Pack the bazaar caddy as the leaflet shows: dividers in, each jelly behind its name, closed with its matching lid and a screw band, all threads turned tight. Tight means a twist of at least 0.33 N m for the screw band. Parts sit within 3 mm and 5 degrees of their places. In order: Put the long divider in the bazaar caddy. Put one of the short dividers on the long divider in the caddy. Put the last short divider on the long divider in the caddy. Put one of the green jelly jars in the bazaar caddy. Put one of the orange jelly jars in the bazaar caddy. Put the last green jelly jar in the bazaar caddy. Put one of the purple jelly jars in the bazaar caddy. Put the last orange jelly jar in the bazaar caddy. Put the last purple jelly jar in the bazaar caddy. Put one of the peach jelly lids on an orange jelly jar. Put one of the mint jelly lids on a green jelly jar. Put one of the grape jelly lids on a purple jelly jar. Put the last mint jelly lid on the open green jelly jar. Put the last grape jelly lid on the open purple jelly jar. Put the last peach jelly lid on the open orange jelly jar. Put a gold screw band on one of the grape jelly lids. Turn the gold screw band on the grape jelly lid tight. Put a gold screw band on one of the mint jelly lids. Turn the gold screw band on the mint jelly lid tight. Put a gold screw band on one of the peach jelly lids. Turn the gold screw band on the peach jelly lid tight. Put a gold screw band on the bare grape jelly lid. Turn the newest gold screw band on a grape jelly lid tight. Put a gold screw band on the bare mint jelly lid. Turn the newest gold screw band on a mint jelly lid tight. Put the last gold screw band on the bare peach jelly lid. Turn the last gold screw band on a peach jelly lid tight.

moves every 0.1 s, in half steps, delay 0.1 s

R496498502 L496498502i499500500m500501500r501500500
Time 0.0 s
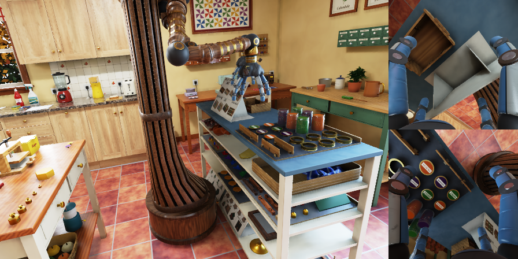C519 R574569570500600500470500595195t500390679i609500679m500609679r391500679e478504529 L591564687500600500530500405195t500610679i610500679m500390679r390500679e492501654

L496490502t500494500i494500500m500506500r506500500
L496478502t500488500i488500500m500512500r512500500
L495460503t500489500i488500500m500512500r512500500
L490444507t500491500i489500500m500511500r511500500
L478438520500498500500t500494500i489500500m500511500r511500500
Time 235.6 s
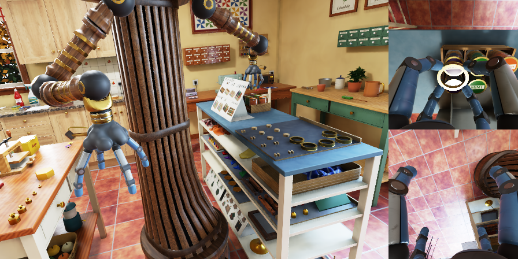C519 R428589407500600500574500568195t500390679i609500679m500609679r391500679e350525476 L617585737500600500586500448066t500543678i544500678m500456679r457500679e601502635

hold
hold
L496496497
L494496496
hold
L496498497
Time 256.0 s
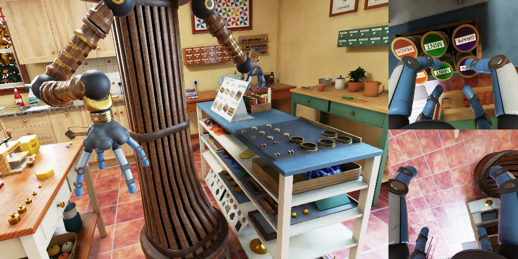C519 R428589407500600500574500568195t500390679i609500679m500609679r391500679e350525476 L618587722500600501425500566078t500549679i549500679m500451679r451500679e577533628

L509508373
L509510373498498501500
L510510375496496500500
L512510374496496500500
L512510374496496502500
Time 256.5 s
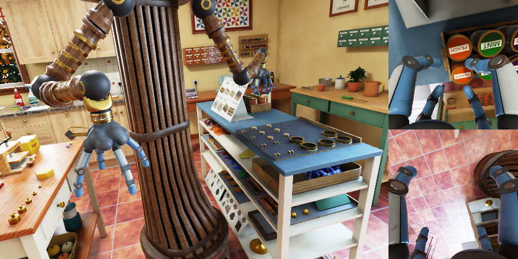C519 R428589407500600500574500568195t500390679i609500679m500609679r391500679e351525476 L622589687500600501423499564078t500549679i549500679m500451679r451500679e566547603

L511510372
L511510372496498500500
L512512374496496500500
L510510379e448516467
L507508401497498499500e464510468
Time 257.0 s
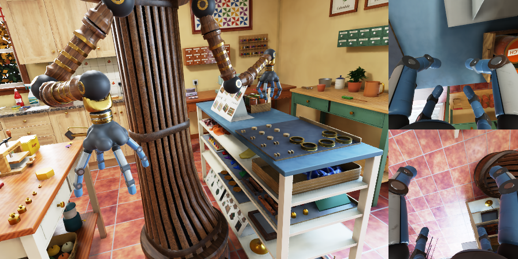C519 R428589407500600500574500568195t500390679i609500679m500609679r391500679e350525476 L625591652500600501421499561078t500549679i549500679m500451679r451500679e549555590

L505506424e479506470
L504506436496498502500e485504474
L502506437496498502500e485502478
L501506435e480504478
L500506436498498501500e480504481
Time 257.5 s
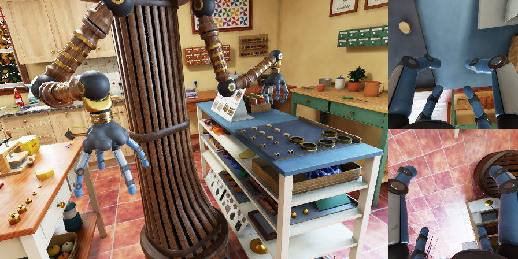C519 R428589407500600500574500568195t500390679i609500679m500609679r391500679e350525476 L627593630500600501420500560078t500549679i549500679m500451679r451500679e540557583

L497504435e479504484
L498504432e476504487
L497504430498498501500e476504492
L496506428e475504499
L494506425498498501500e474504511
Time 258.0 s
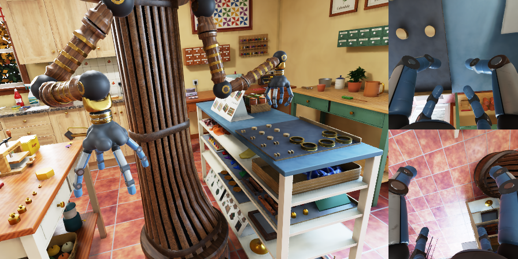C519 R427589407500600500574500568195t500390679i609500679m500609679r391500679e350525476 L626594610500600501419500558078t500549679i549500679m500451679r451500679e533559580

L494506407e474504519
L494508387497498499500e478504518
L493510377497496499500e486502507
L492508370e496500491
L492508375498498501500e502498477
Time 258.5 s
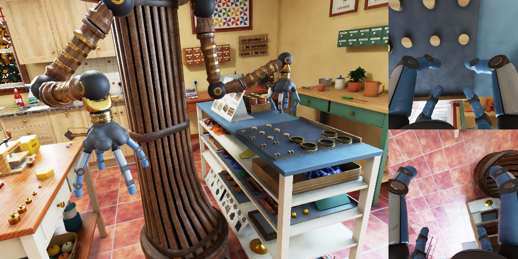C519 R427589407500600500574500568195t500390679i609500679m500609679r391500679e350525476 L625596582501600501417500556078t500549679i549500679m500451679r451500679e526560584

L493510377498496501500
L493508377
L493508377496498502500
L493510381498496501500
L495514389
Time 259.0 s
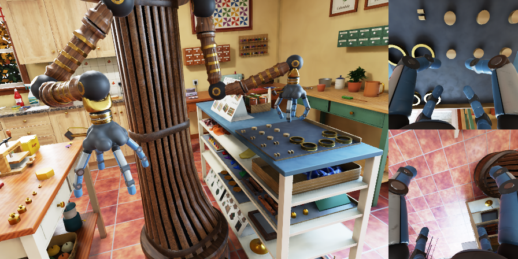C519 R427590407500600500574500568195t500390679i609500679m500609679r391500679e350525476 L623599547500600501415499553078t500549679i549500679m500451679r451500679e527559573

L495520413
L496528442497500499500
L498526472
L499520494
L501510502
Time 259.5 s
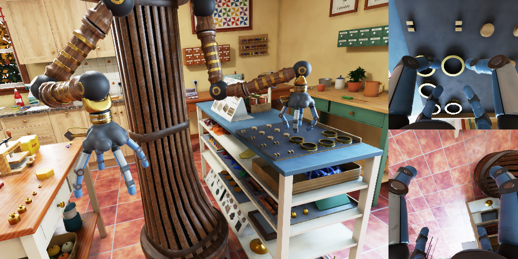C519 R427590406500600500574500568195t500390679i609500679m500609679r391500679e350525476 L622605525500600501415499552078t500549679i549500679m500451679r451500679e528557564

hold
L499500503
hold
hold
hold
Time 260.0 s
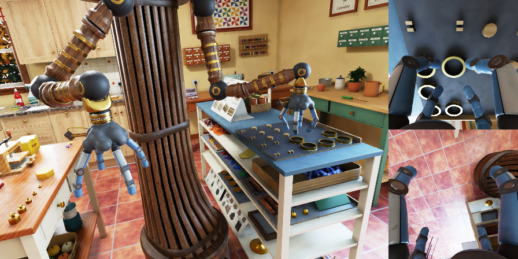C519 R427590407500600500574500568195t500390679i609500679m500609679r391500679e350525476 L621607525500600500415500552078t500549679i549500679m500451679r451500679e528557565

L503500505
L504500507
hold
hold
L499516503500498500500
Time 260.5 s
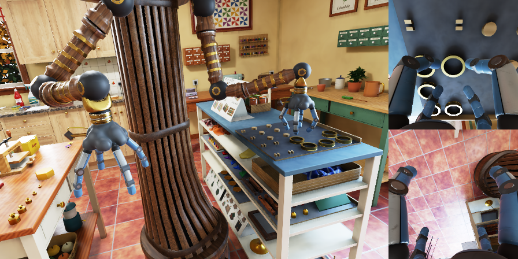C519 R427590407500600500574500568195t500390679i609500679m500609679r391500679e350525476 L622607525500600500415500552078t500549679i549500679m500451679r451500679e528557564

L497532504
L500548504
L500558504
L500548504
L499528503
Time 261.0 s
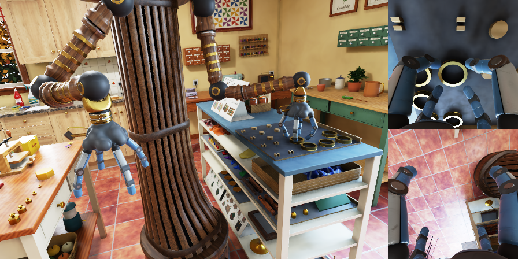C519 R427590407500600500574500568195t500390679i609500679m500609679r391500679e350525476 L622618526499600501414499552078t500549679i549500679m500451679r451500679e527558567

L499512503
hold
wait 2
Lt500497500i497500500m500504500r503500500
Lt500494500i495500500m500506500r505500500
Li495500500
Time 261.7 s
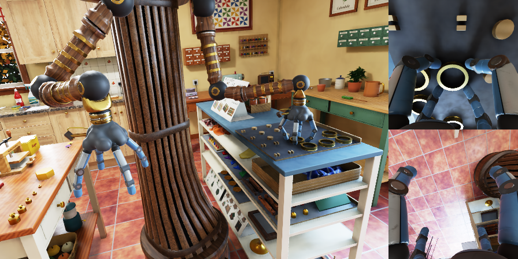C519 R427590407500600500574500568195t500390679i609500679m500609679r391500679e350525476 L622621526500600500414500552077t500548679i549500679m500452679r451500679e527558568

Lt500495500i495500500m500505500r505500500
Lt500498499i499500499m500502499r501500499
Lt500495498i494500498m500507497r505500498
Lt500492497i490500497m500512496r509500497
Lt500491497i487500496m500514496r511500497
Lm500513496
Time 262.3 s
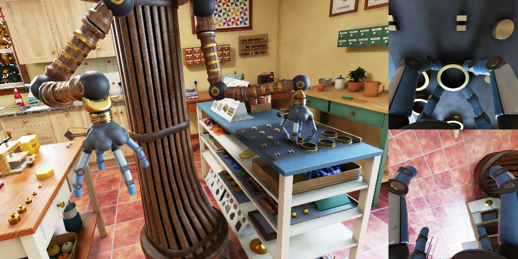C519 R427590407500600500574500568195t500390679i609500679m500609679r391500679e350525476 L622621526500600500414500552067t500543679i544500679m500456679r457500678e527558568

Li489500496
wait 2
L501484502
L501466506
L500452527500494500500
L500446549500488500500
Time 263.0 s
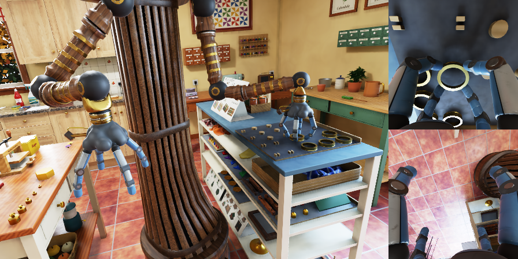C519 R427590407500600500574500568195t500390679i609500679m500609679r391500679e350525476 L622616526500600500414500551067t500543679i544500678m500456679r456500678e527558568

L499452580500482500500
L500464609500476500500
L499476625498472501500
L499480630499470503500
L499480630501470502500
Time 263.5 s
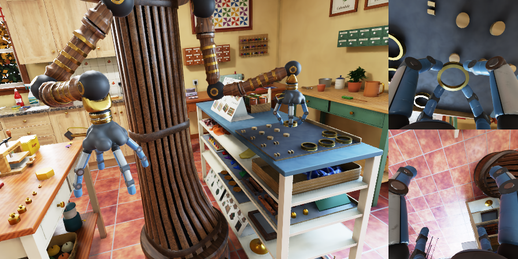C519 R427589407500600500574500568195t500390679i609500679m500609679r391500679e350525476 L622605553501600500405501532067t500543679i544500678m500456679r456500678e525560582

L500480627501470502500
L500482627501472502500e493500544
L501482629500472500500t500491497i489501497m502513496e493500537
L499480630500470500500
L498480628500470500500
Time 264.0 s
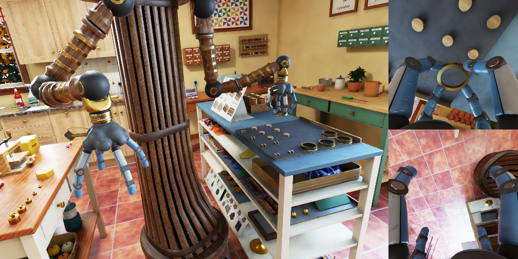C519 R427590407500600500574500568195t500390679i609500679m500609679r391500679e350525476 L622600588500600499400500504067t500543679i544500679m500456679r457500678e523560596

L499482616502474499500
L501484606503476501500
L499486598503476501500
L500486591503478501500e569484408
L500484591504478500500e585474414
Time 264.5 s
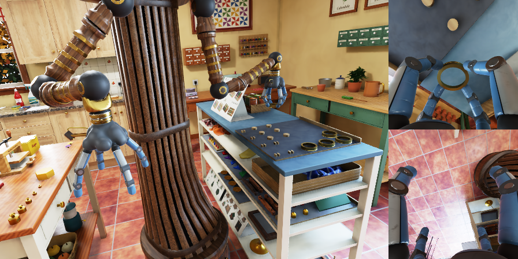C519 R427590407500600500574500568195t500390679i609500679m500609679r391500679e350525476 L621595618500600498402500479067t500543679i544500679m501457679r457499678e530559582

L500484596504478500500e599466429
L500486600505478502500e610458448
L500484605504476503500i488499496m500512496r510501497e620448463
L502482608504474500500e629438481
L501482611504474500500e632428497
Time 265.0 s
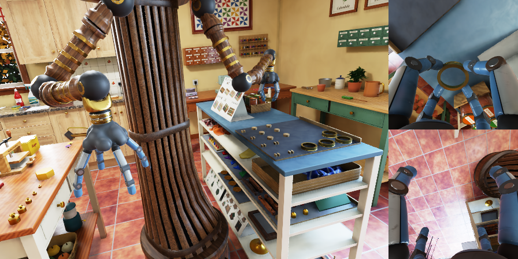C519 R427589407500600500574500568195t500390679i609500679m500609679r391500679e350525476 L621591645500600498409499458067t500543679i544500679m500456679r457500678e559549565

L501482611504476500500e619430524
L501480611505476502500e586448553
L501480615505474502500e565462573
L499478621504472500500e558462585
L498478623504472500500e552456593
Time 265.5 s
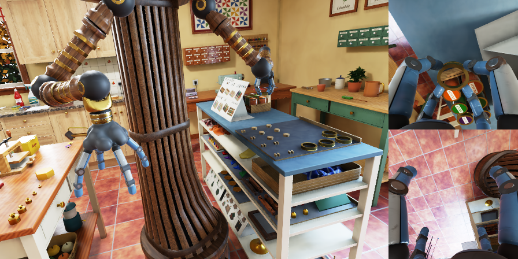C519 R428589407500600500574500568195t500390679i609500679m500609679r391500679e350525476 L621586676500600498422499437067t500543679i544500679m500456679r457500678e588532577

L499478625504472500500
L502478626504470498500
L500480623504472498500
L500490605504476498500
L499506579504482500500
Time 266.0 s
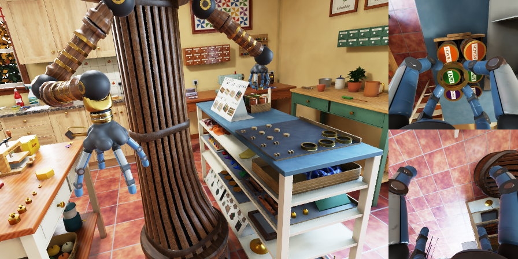C519 R428589407500600500574500568195t500390679i609500679m500609679r391500679e350525476 L621582709500600498442499418067t500543679i544500679m500456679r457500678e600519606

L500514549504490500500
L500516522504496498500
L501510506
hold
L499498498
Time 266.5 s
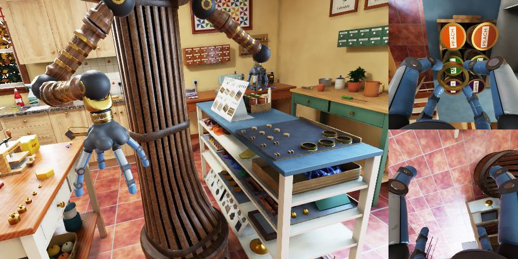C519 R428589407500600500574500568195t500390679i609500679m500609679r391500679e350525476 L621585718500600500448500415067t500543679i544500679m500456679r457500678e600516617

hold
hold
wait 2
L495498498
hold
hold
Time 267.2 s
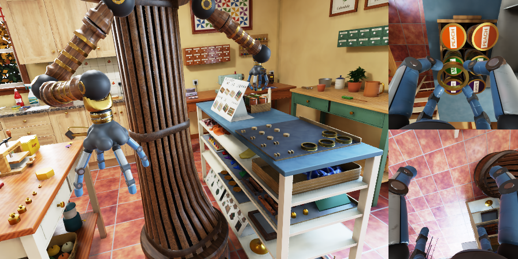C519 R428589407500600500574500568195t500390679i609500679m500609679r391500679e350525476 L621585718500600500448500415067t500543679i544500679m500456679r457500678e600516616

hold
L498506501
L498518501
L497532499
L497540499e494506501
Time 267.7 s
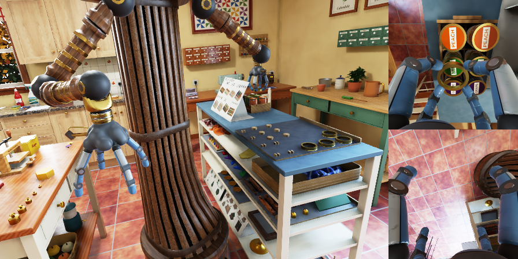C519 R428589407500600500574500568195t500390679i609500679m500609679r391500679e350525476 L621587718500600500448500415067t500543679i544500679m500456679r457500678e599517616

L496536500e496504502
L498526501
L498520501
L496514502
L496508500
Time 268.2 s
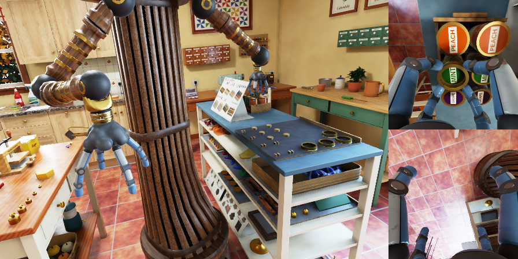C519 R428589407500600500574500568195t500390679i609500679m500609679r391500679e351525476 L621597718500600500448500415067t500543679i544500679m500456679r457500678e598518617

L497504499
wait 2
Lt500493498i491501497m500509497r507500498
Lt500498499i497500499m500503499r502500499
Lt500501500i501500500m500499500r499500500
Lt500501500i501500500m500499500r499500500
Lt500502500i502500500m500499500r498500500
Lt500503500i502500500m500498500r498500500
Li503500500m500498500r497500500
Li501500500r499500500
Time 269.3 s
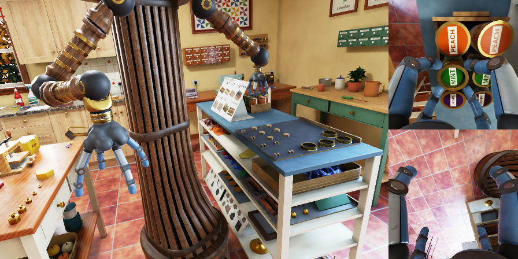C519 R428589407500600500574500568195t500390679i609500679m500609679r391500679e350525476 L621598718500600500448500415074t500547679i547500679m500453679r454500679e597519617

Lt500501500m500499500r499500500
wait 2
L496488502r499500500
L498478501
L497474499
L497476499
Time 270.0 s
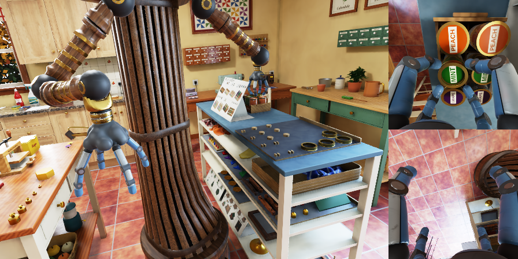C519 R428589407500600500574500568195t500390679i609500679m500609679r391500679e350525476 L621595718500600500448500415076t500548679i548500679m500452679r452500679e598518617

L496484502
hold
L496498502
hold
L498498501500492500500t500497500i497500500m500504500r502500500
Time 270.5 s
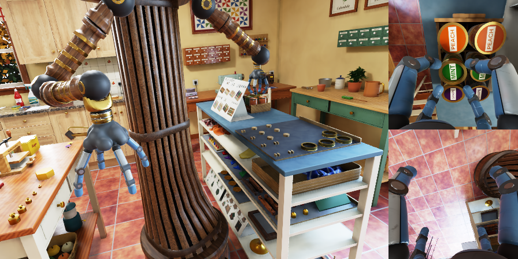C519 R428589407500600500574500568195t500390679i609500679m500609679r391500679e350525476 L621593718500600500448500415076t500548679i548500679m500452679r452500679e598518616

L498496501500458500500t500491500i492500500m500509500r508500500
L500496500500422500500t500488500i488500500m500512500r511500500
L500496500500406500500t500495500i490500500m500506500r511500500e526468498
L498496501500402500500t500495500i495500500m500506499r505500500
L496498500500402500500t500498499i499500499m500503499r501500499
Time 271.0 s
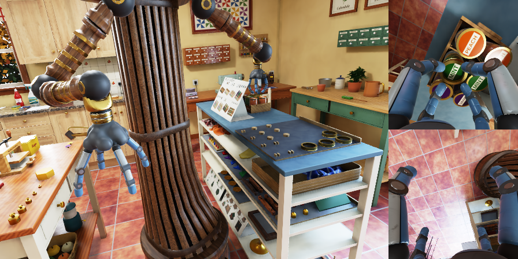C519 R428589407500600500574500568195t500390679i609500679m500609679r391500679e350525476 L622592718500600500505500400056t500538679i537500679m500462679r463500679e602513616

L496498500500402500500t500494498i494500497m500509497r505500497
L498496501500404500500t500499500i498500500m500502500r502500500e521468501
L498498501500404500500t500496499i493500498m500506498r507500498
L497498499500416500500t500493497i488500496m500510496r512500496
L497498499500452500500t500501501i502500501m500497501r499500501
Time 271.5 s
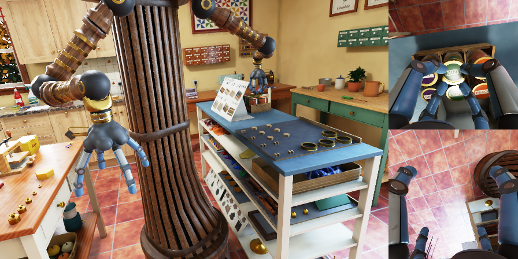C519 R428589407500600500574500568195t500390679i609500679m500609679r391500679e350525476 L622593718500600500583500445043t500533678i531500677m500469677r468500677e607505617

L497502499
L496514500
L496520502500514500500
L496514502500550500500e491514500
L496510500500584500500r499500501e487522497
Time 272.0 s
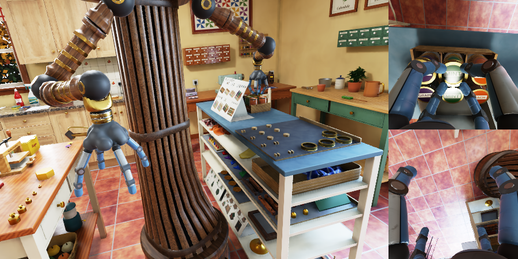C519 R428589407500600500574500568195t500390679i609500679m500609679r391500679e350525476 L622595718500600500585500448048t500534679i533500678m499466678r466500678e607505617

L498510501500598500500i502500501e480530496
L498510501500602500500i502501501m501498501e479532499
L498510501499602498500
L498510501497600499500i503501502r498499502
L498510501498600501500
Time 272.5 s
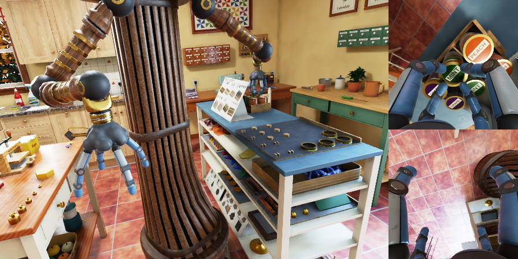C519 R428590407500600500574500568195t500390679i609500679m500609679r391500679e350525476 L621595718500600501510501400048t500534679i534499678m500466678r466501678e603512616

L498510501500600500500i503501502m501497502r497499502e477528503
L496510502499600498500e477526503
L498510501497600499500e474528506
L498510501498600501500i504501502r496498501e472530507
L498510501498600501500e472528507
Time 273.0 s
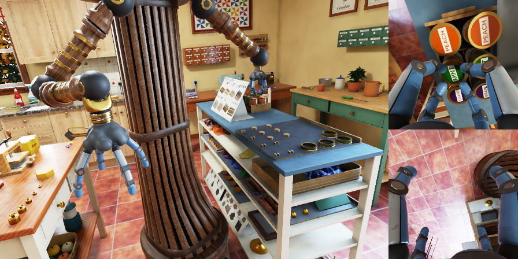C519 R428590407500600500574500568195t500390679i609500679m500609679r391500679e351525476 L622595718500600500425500434049t500534679i533500679m500466679r467501679e596520617

L496510502500600500500e472526507
L496510500500602500500m500496501e470526508
L497510499498602501500i504502502r497499501e471524510
L497510499498600501500i505502502e471524510
L498510501500600500500e470524508
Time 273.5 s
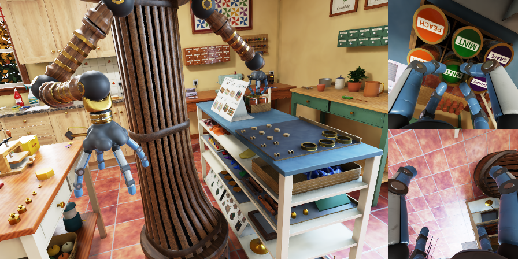C519 R428590407500600500574500568195t500390679i609500679m500609679r391500679e351525476 L622595718500600500403500523049t500534679i534499679m500466679r465499679e589526619

L496510502500600500500e470522511
L496510500500600500500e470520511
L496506500500588500500e475518508
L497494499500550500500i505503502m500497502
L498486501499502498500r498500502
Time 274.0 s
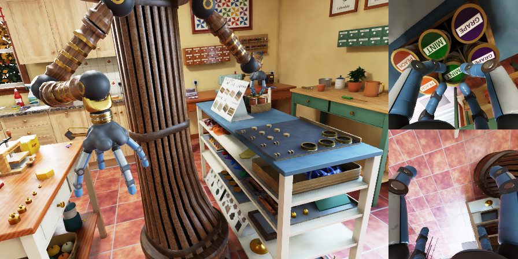C519 R428589407500600500574500568195t500390679i609500679m500609679r391500679e351525476 L621595718500600500454500589050t500534679i535500679m500464679r464499679e582531622

L499486503499450498500i501500500m501500500r501501500
L498492501500414500500i497498499m500503499r502501499
L497496499500400500500r503501499
L497498499500398500500i497499499e531478487
L498498501500400500500m500501499
